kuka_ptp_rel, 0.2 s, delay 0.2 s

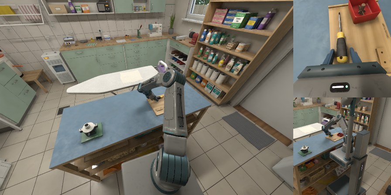R joints 28 59 38 90 -83 72 -45, 632 -173 26, 3 -63 -77, -100 -5 0, 49. Torso joints 553. Base. Head -18 44. Camera 2 125 708, 68 -22 -70, -30 -95 0

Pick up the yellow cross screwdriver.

PTP_REL {A1 -0.18, A2 0.13, A3 -0.04, A4 -0.36, A5 0.32, A6 0.33, A7 0.16}
GRIP(9.1)
